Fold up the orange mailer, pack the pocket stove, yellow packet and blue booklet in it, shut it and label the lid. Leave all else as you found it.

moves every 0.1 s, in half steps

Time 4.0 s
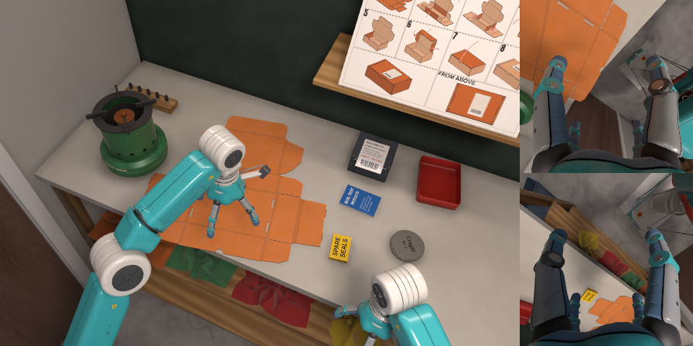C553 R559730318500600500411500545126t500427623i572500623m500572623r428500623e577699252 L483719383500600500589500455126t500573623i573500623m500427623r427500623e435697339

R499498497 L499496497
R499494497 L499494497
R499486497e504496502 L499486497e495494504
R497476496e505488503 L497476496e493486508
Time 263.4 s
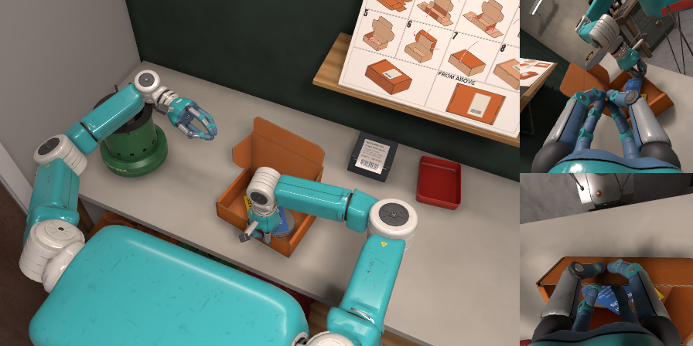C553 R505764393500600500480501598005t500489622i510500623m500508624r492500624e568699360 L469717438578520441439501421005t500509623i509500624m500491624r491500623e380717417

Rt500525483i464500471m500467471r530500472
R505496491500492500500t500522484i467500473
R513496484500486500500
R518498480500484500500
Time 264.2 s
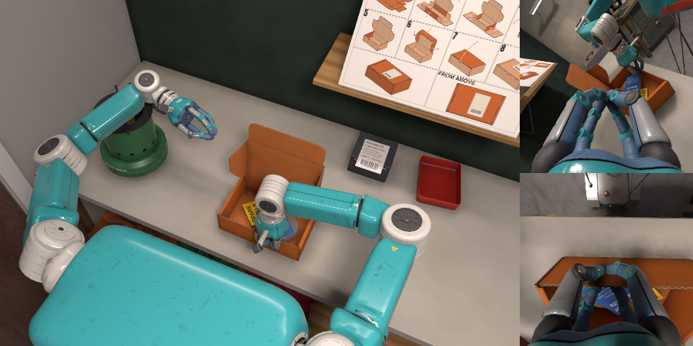C553 R510764388500600500462500593001t500492622i508500622m500507623r493500622e574699356 L469717438578520441439501421005t500509623i509500624m500491624r491500623e380717417

hold
Rt500524481i464500466m501464465r533500467
Rm501464465
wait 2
Rt500514491i477500484m501477483r521500484
Rt500501499i497500499m500497499r502500499
Rt500499500i501500500m500501500r499500500
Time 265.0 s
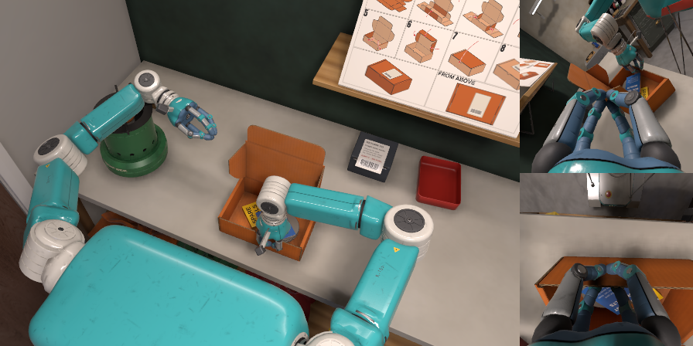C553 R511764387500600500460500592002t500492622i508500623m500507623r493500622e574699356 L469717438578520441439501421005t500509623i509500624m500491624r491500623e380717417

Rt500498500i503500500m500503500r498500500
Rt500497499i503500499m500503499r497500499
R501498498t500493500i508500500m500509500r492500500
Rt500489501i511500500m500512500r489500500
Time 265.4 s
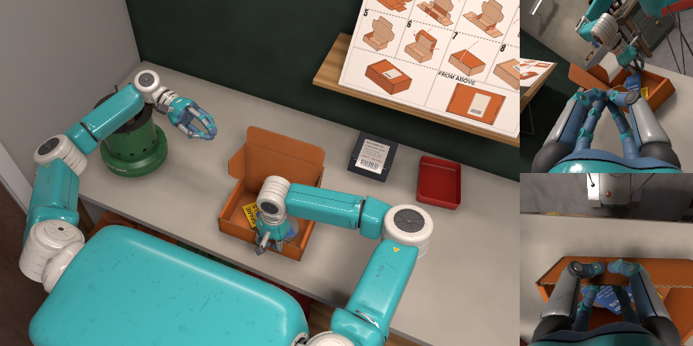C553 R511764387500600500460500592011t500487622i512500623m500512623r489500622e574699356 L469717438578520441439501421005t500509623i509500624m500491624r491500623e380717417

Rt500492501i508500500m500509500r491500501
Rt500497500m500504500
hold
R499484497504500500500t500501500
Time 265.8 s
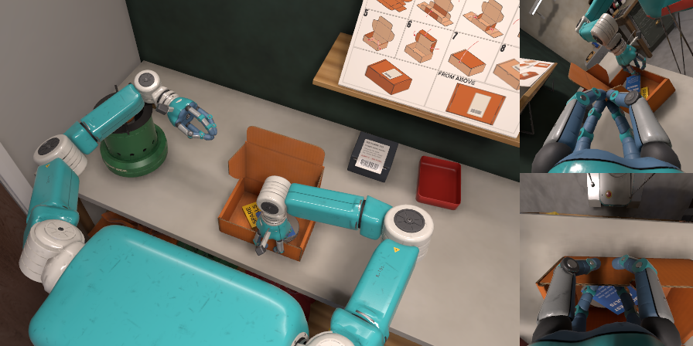C553 R511764387500600500460500592026t500480623i520500623m500520623r480500623e574699356 L469717438578520441439501421005t500509623i509500624m500491624r491500623e380717417

R499456497513502500500
R503440506523504503500t500504500i496500500m500496500r505500500 L504506497510502499500
R508446523527504505500 L509526496533506498500
R514470537527502505500t500504500m500495500r505500500 L516542495549508497500
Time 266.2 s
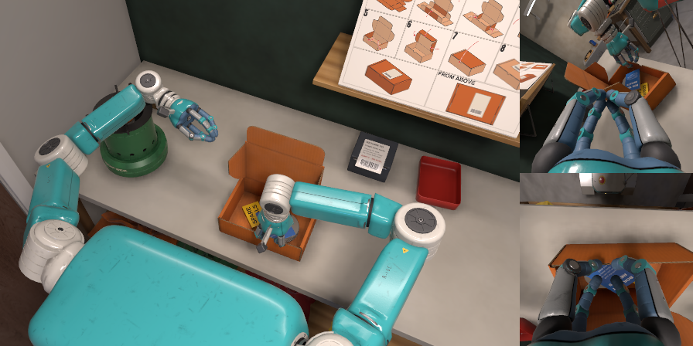C553 R512754390498599515462486592021t500483623i518500623m500518623r483500623e578693353 L470720438577526441438510422005t500509623i509500624m500491624r491500623e381717417

R517504548523502503500t500504500i496500500m500496500r504500500e512502491 L518546496556510497500
R514534542517502502500t500501500i497500499m500497499r504500499 L516548495556510497500
R508550523t500508496i487500494m500487493r513500493 L516546495556510497500
R503548506t500501500i498500499m500498499r503500499 L517546493555510496500
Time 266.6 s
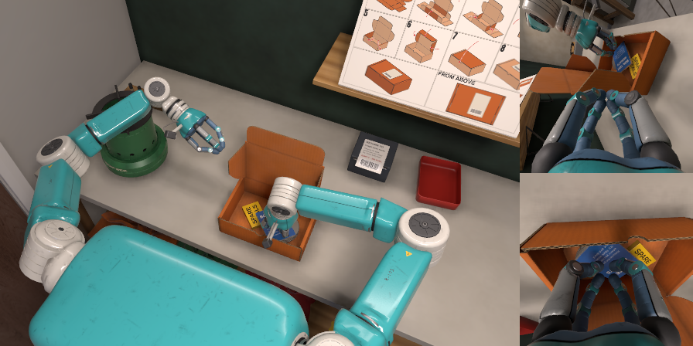C553 R515760399497596527464474589011t500487622i513500621m500512621r489500622e580697352 L474731438574547451433541439005t500509623i509500624m500491624r491500623e381718417

R500534500t500506498i492500497m500491496r509500496 L518544492554510497500
R499518497t500508496i488500494m500488493r512500493 L519538485542508498500
Rt500498501i503500502m500502502r498500502 L524530477522504498500
R498498499t500495503i506500504m500506504r493500504 L523522474
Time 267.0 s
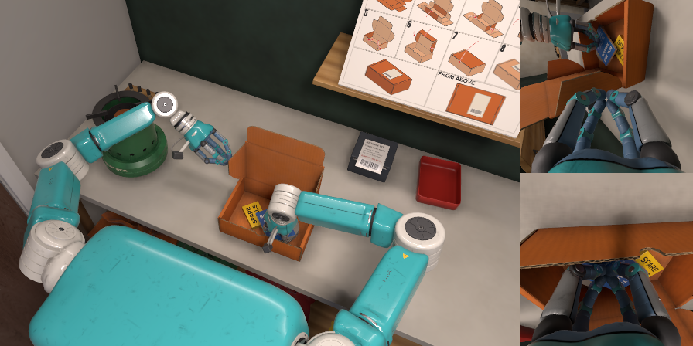C553 R515765399497596527464474589003t500491621i507500620m500508620r494500620e579700352 L479741435572558463431558458005t500509623i509500624m500491624r491500623e381721416

R498498499m500506503r493500503
hold
Rt500497502 L498496499
Rt500496501
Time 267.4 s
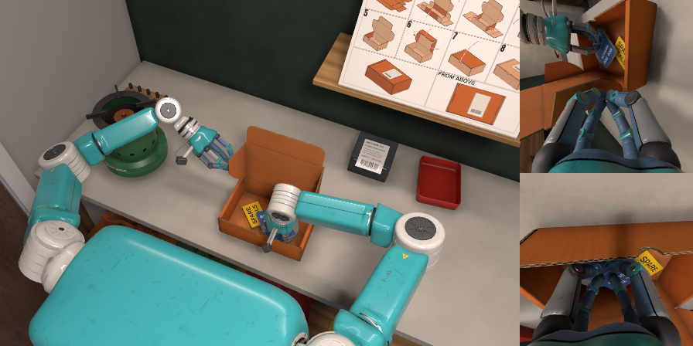C553 R515765399497596527464474589011t500489622i513500623m500513623r487500623e579700352 L480742433572558463431558458005t500509623i509500624m500491624r491500623e381722416

Rt500496502
hold
Rt500495502 L500498500
Rt500495502
hold
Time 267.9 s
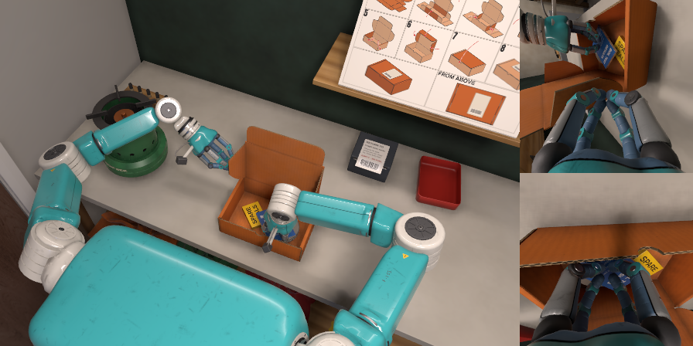C553 R515765399497596527464474589012t500488622i513500623m500513623r487500623e579700352 L480742434572558463431558458005t500509623i509500624m500491624r491500623e381722416

Rt500495502
Rt500495503
Rt500494503
hold
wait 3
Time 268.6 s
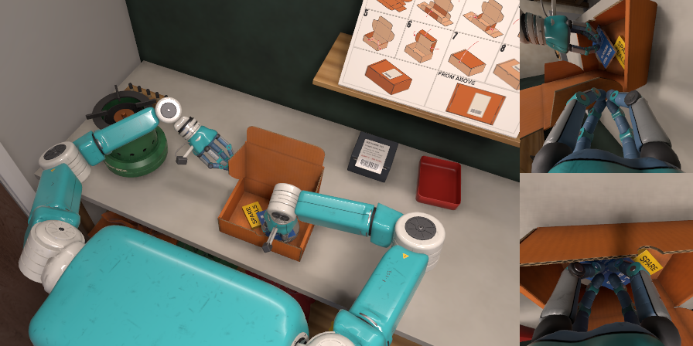C553 R515764399497596527464474589012t500488623i513500623m500513623r487500623e579700352 L480742434572558463431558458005t500509623i509500624m500491624r491500623e381722416

hold
Rt500494503
Rt500493503
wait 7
Rt500493502
hold
hold
R501502503
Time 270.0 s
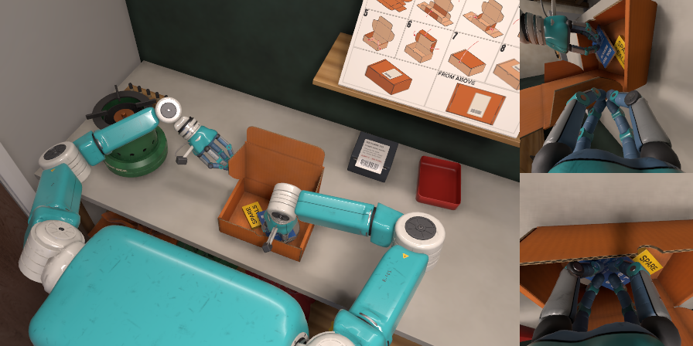C553 R515764399497596527464474589014t500486623i513500623m500513623r487500623e579700352 L480742434572558463431558458005t500509623i509500624m500491624r491500623e381722416

R501504510
R503504515
R505506516
R503514511t500496502
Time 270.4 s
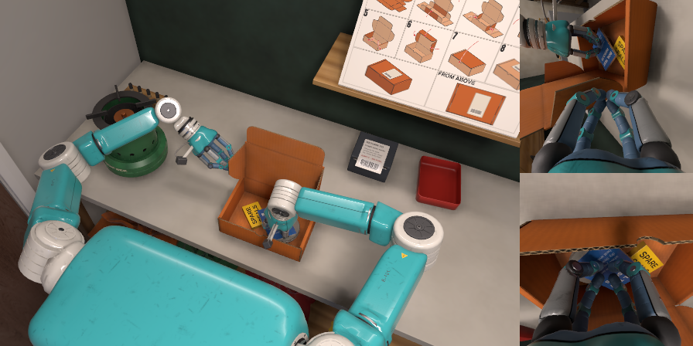C553 R515764402497596527464474589015t500485623i513500623m500513623r487500623e579700353 L480742433572558463431558458005t500509623i509500624m500491624r491500623e381722416

R503520504t500496503
hold
R502516501t500495503i499500500m500499500r501500500
Rt500500501i494500497m500493497r507500497
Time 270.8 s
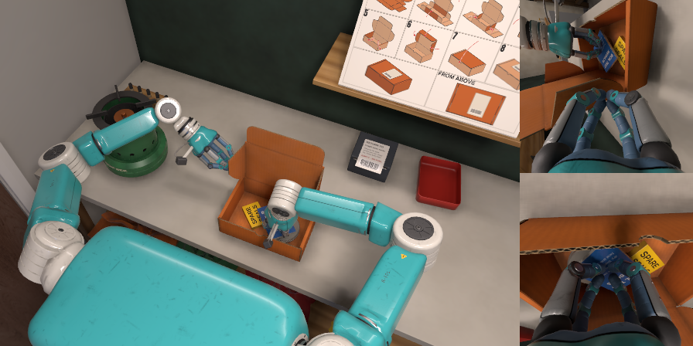C553 R516765402497596527464474589011t500489621i512500623m500513623r487500623e578700353 L480742433572558463431559458005t500509623i509500624m500491624r491500623e381722416

Rt500502499i493500496m500492496r508500496
R503514499t500499500i496500498m500494497r505500497
Rt500496502i500500501m500499500r501500500
Ri501500501
Rt500497503i500500501m500499500r501500500
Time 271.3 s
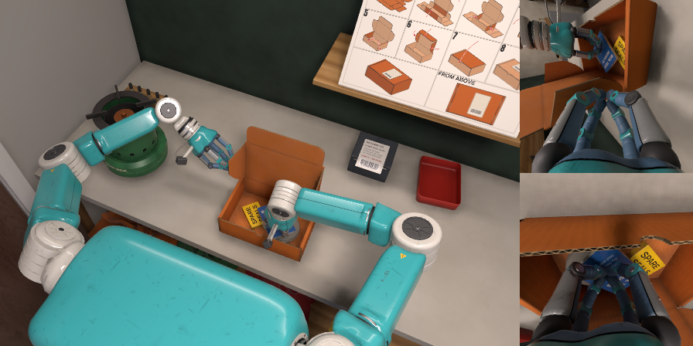C553 R515766402497596527464473589002t500493619i507500620m500509621r492500621e578701353 L480742433572558463431558458005t500509623i509500624m500491624r491500623e381722416

R503512499 L502500492501496498500
R503516499t500496502i501500501 L508504477502490496500
R501520498t500495503i502500501m500501500r499500501 L513504468503482495500
Ri503500502r498500501 L519502469506476494500
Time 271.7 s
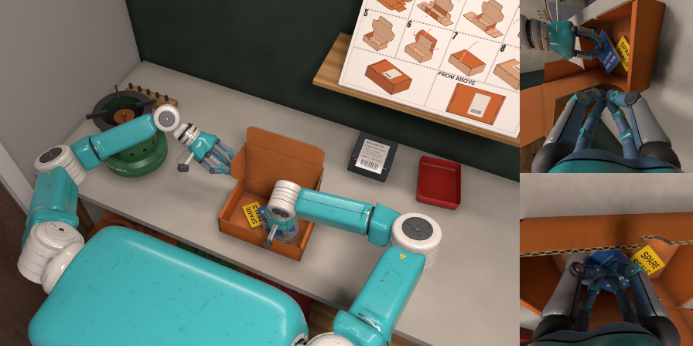C553 R515766403497596528464473589002t500493619i507500620m500509621r492500621e578701353 L482743429576557469436561453005t500509623i509500624m500491624r491500623e378723414

L524502472507470492500i500500499
Rt500496503i501500502m500499500r499500501 L529500475509464491500
Ri501500501m500498499r501500500 L534498480511462492500
Ri500500501 L542494486511462492500
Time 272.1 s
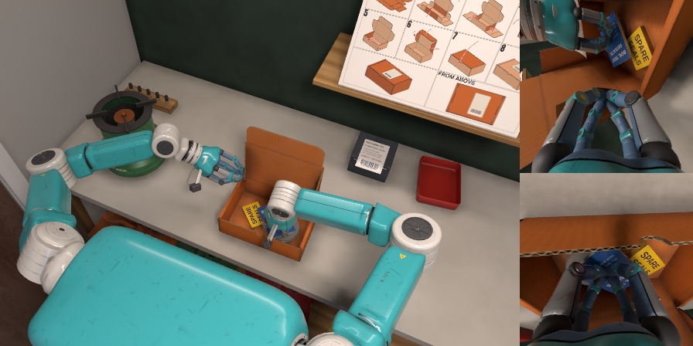C553 R515766403497596528464473589003t500493619i507500620m500510622r492500621e578701353 L488743425584554494452568444004t500509623i509500623m500492623r491500623e374723412

L549494497511462492500
Ri501500501 L553496511512462495500m500499500
L553498524512462500500
L552498535511464501500
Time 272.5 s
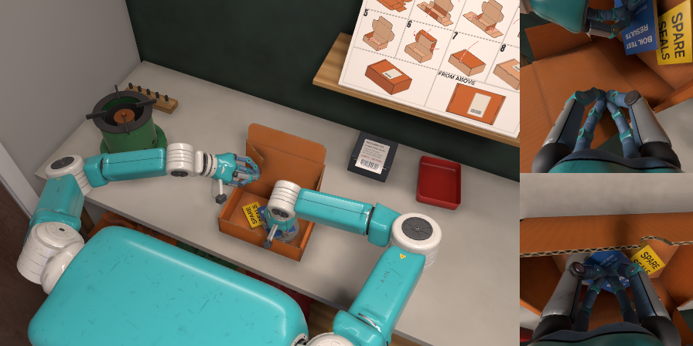C553 R515766403497596528464473589002t500493619i507500620m500509621r492500620e578701353 L499743426583551522471574439003t500509623i509500623m500493623r491500623e384731412

L538498530509474500500i499500500
L518498517
L505500507502496501500
L500500504
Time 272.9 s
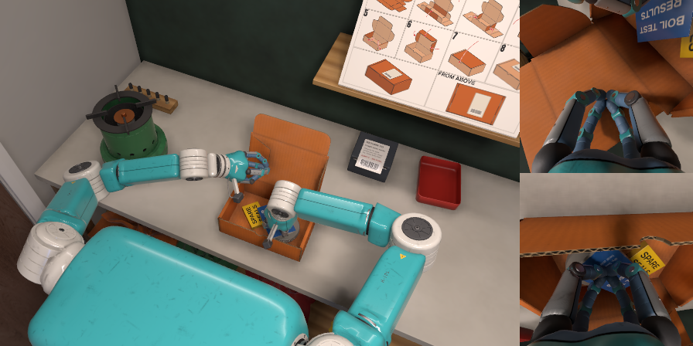C553 R515766403497596528464473589002t500493619i508500620m500509621r492500620e578701353 L504742430580550534478576439004t500509623i509500623m500492623r491500623e392735412

Lr500500501
hold
hold
L464502478494520499500
L431504456488540498500
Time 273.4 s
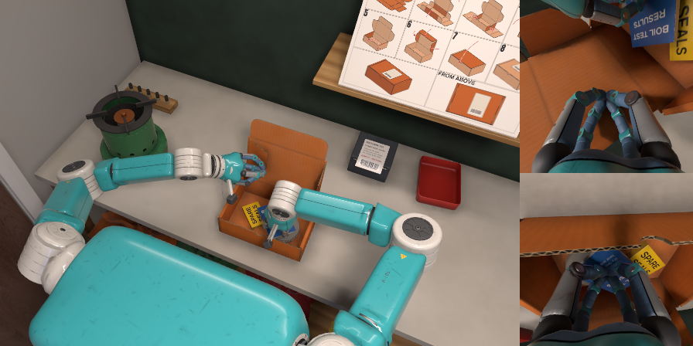C553 R515766403497596528464473589002t500493619i508500620m500509621r492500620e578701353 L499743427583550525473575439004t500509623i509500623m500491623r491500624e388733412

L423504470486546501500
L435504494485542506500e428436502
L444502515486540508500e459468496
L448500529486546508500e489502494
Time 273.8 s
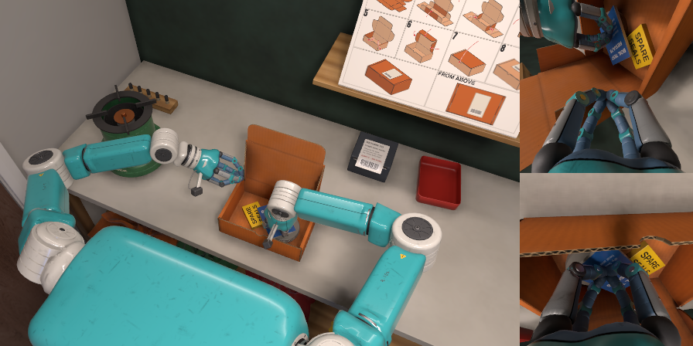C553 R515766403497596528464473589002t500493619i508500620m500509621r492500620e578701353 L486744425583555493451567444005t500509623i509500623m500491623r491500624e372723412

R502510496501502498500t500499501i494500499m500493497r506500498 L452492533482546508500e511508501
R500472496514502496500t500508496i483500490m500481488r518500489 L464472524469534506500e519496511
R497430494527504492500t500516489i472500478m500471476r529500477 L475450512459518505500t500505500i505500500m500495500r495500500e521482516
R490400490535504490500t500520485i469500472m500469472r530500472 L481434501449506506500t500513500i513500500m500487500r487500500
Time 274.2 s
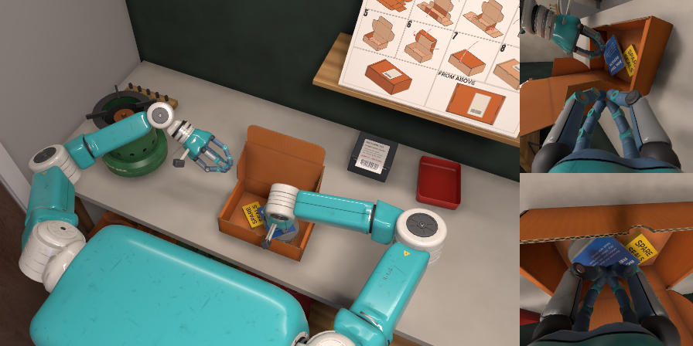C553 R515756402501591540464463586000t500494619i505500620m500506620r495500620e579697352 L478737429576552462437550441009t500512623i511500623m500489623r489500624e375722413

R484396484535504490500t500518486i471500474m500471474r529500474 L481426501443498508500t500521500i521500500m500479500r479500500
R488422489525504491500t500495503i502500502m500501502r498500502e491452504 L486444508457496508500t500525500i526500500m500474500r474500500e509490505
R495464497t500504498i489500493m500488493r511500493 L494474506479498505500t500526500i528500500m500472500r471500500e507494504
R500492500503500499500t500514491i477500482m500476482r523500482 Lt500527500i529500500m500471500r471500500e502498501
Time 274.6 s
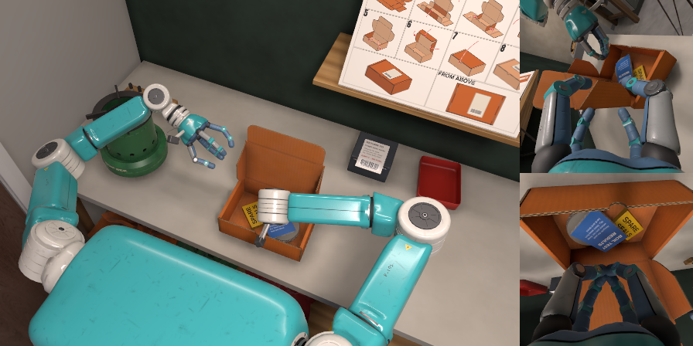C553 R513743401507584553463452580001t500493620i506500621m500507621r494500621e578688353 L476727430575544451436530429067t500541624i539500624m500461624r461500624e378719416

Rt500496503i502500502m500502502r498500502 Lt500526500i529500500m500471500r471500500
Rt500497502i500500501m500499500r500500501 Lt500527499i529500499m500471499r471500499
Rt500498501i499500500m500498499r501500500 Lt500519499
R498494499t500499501i501500500m500499500r499500500 L498496499497500501500i511500499m500489499
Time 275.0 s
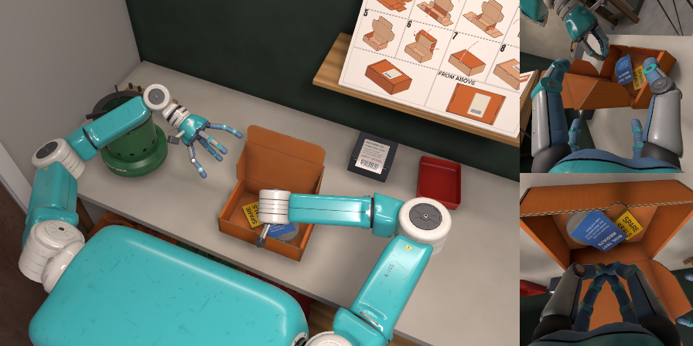C553 R513743401506584554463452580004t500490622i507500622m500508622r492500622e578688353 L476727430575544451436530429126t500572623i570500623m500429623r429500624e378719416

R496470498508500498500t500505498i491500495m500490495r509500495 L494480506486498501500
R493440496519502494500t500511494i483500489m500482489r517500489 L490460515469496503500
R494418499527504492500t500501501i501500501m500501500r499500501 L486444522455496507500
R496406507533504490500t500501500i499500500m500497499r501500500 L485440524451496507500
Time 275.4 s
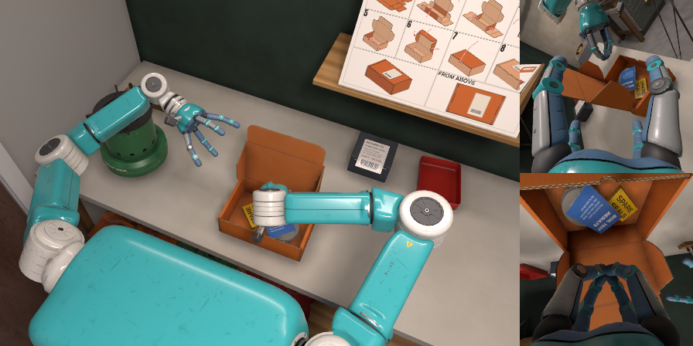C553 R512729401511575565462442572003t500491623i507500622m500508623r493500622e577682353 L474718434575533443437508423126t500573623i573500623m500427623r427500623e381717417

R499400511534504489500i498500499m500496498r502500499 L490458518466498504500
R498398512534504489500t500500501i501500501m500500501r499500501e484442496
R502404522534504489500t500500501e486444492 L499494497
R509410534533504486500 L499496497500500500500
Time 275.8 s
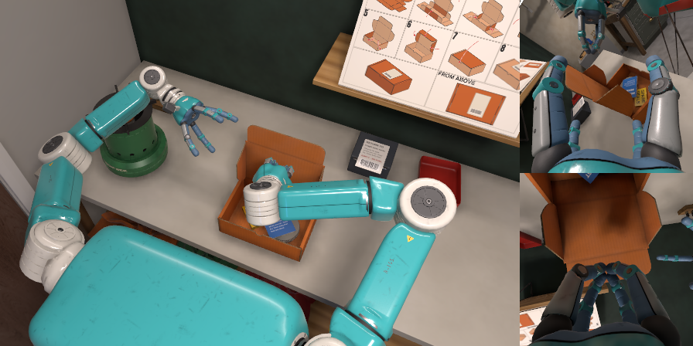C553 R513708406519555582458429557005t500491624i508500623m500509624r491500623e573670352 L473715435575527440438499422126t500573623i573500623m500427623r427500623e383716418

R517426557525506479500m500499499
R525446575517508473500
R528460586514508469500
R528468583514508471500e470488513
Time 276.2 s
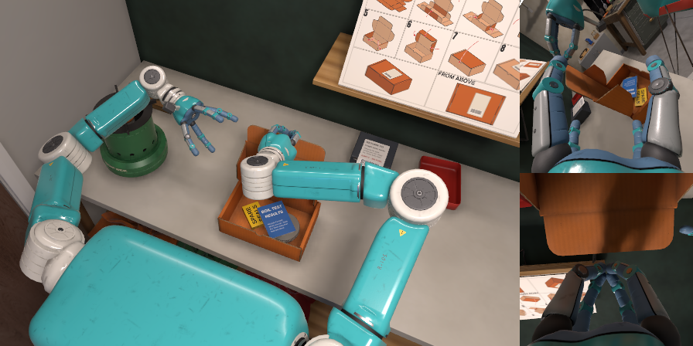C553 R519696423533538586447432551005t500491624i509500623m500509623r491500623e569665353 L473715436575527440438499422126t500573623i573500623m500427623r427500623e383716418

R517480552508506481500e479490509 L499498497
R505492516
hold
hold
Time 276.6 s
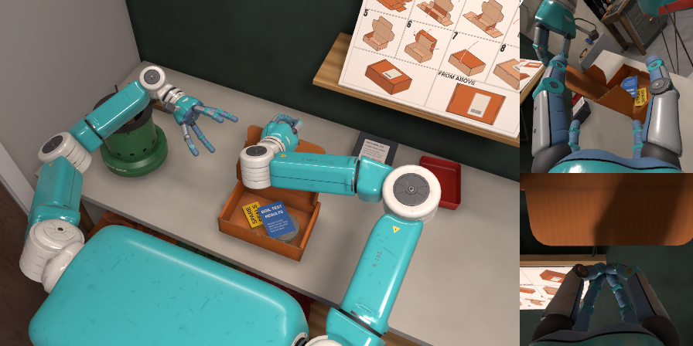C553 R521695428537535586444434550005t500491624i509500623m500509623r491500623e566664354 L473715435575527440438499422126t500573623i573500623m500427623r427500623e383716418

hold
hold
R499498497
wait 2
R508514518
R515528531
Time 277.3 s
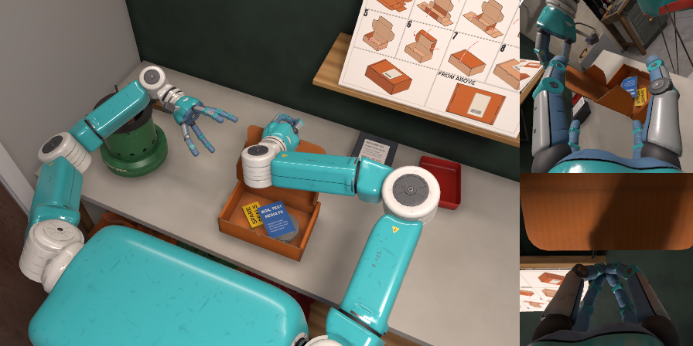C553 R522697430537535586445434550005t500491624i509500623m500509623r491500623e566665355 L473715435575527440438499422126t500573623i573500623m500427623r427500623e383716418

R509526516501500498500
R498516492
R488508471
R484510462i501500500
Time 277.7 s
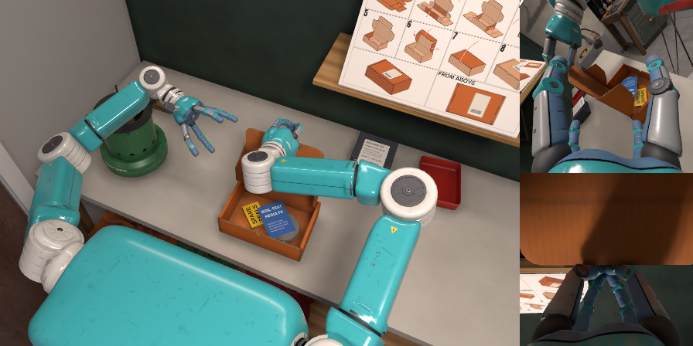C553 R521700428537533587444433549005t500491624i507500623m500509623r491500623e567667356 L473715435575527440438499422126t500573623i573500623m500427623r427500623e383716418

R487514461
R487516461i503500501e497496501
R487522461498500499500t500501499i504500501
R488528464i505500502
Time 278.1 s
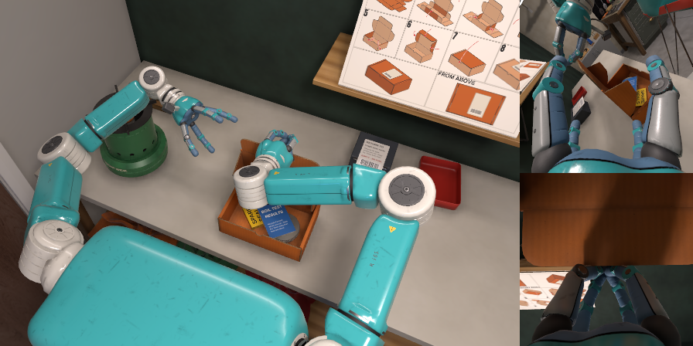C553 R517701420536533587445433549005t500491623i505500622m500510624r491500623e566666356 L473715435575527440438499422126t500573623i573500623m500427623r427500623e383716418

R490536467493500501500i506500502
R495544472487500502500i507500503
R495550479479500505500i508500503
R499546486476500507500i508500503
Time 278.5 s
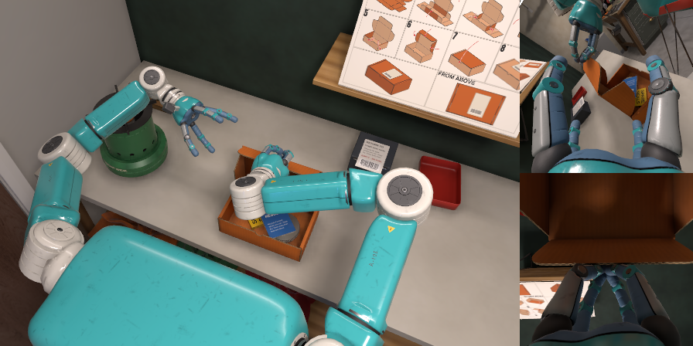C553 R515709414534544583447436556005t500491623i507500622m500510624r491500623e565669357 L473715435575527440438499422126t500573623i573500623m500427623r427500623e383716418

R497540485472500510500
R495536484472502510500i507500502
R495538484
R493538483e493516508
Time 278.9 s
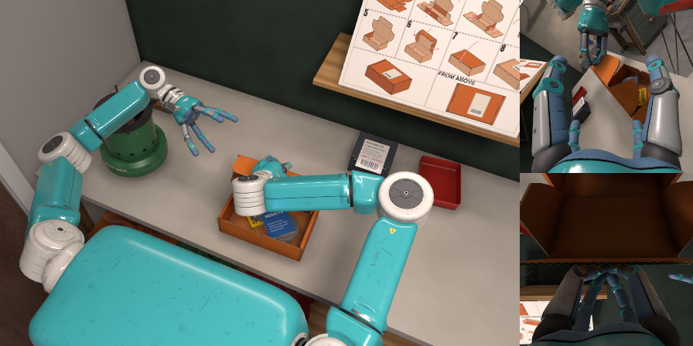C553 R514717411532557576451442565004t500491623i509500623m500509623r491500623e566673358 L473715435575527440438499422126t500573623i573500623m500427623r427500623e383716418

R494542485504500497500i504500502e490518510
R498544495506500497500
R506546510505500496500t500499501
R513546523502500496500t500497502
